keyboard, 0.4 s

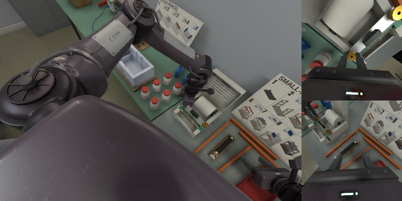R 403 590 58, 2 76 65, 100 1 -3, 61. L 189 669 356, 0 100 0, -25 0 -97, 27. Base. Camera 764, 0 87 49, 100 0 0

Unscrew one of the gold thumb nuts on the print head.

L> q51 x27
